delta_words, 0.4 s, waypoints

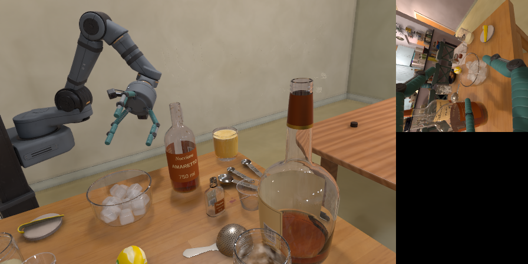R -237 276 696, -15 37 -92, -86 41 30, 128. Base. Camera 1364, -4 38 92, 99 10 0

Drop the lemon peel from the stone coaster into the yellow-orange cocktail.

R left 45 down 13 near 36 tipaway 10 cw 18 tipright 14 B500500500
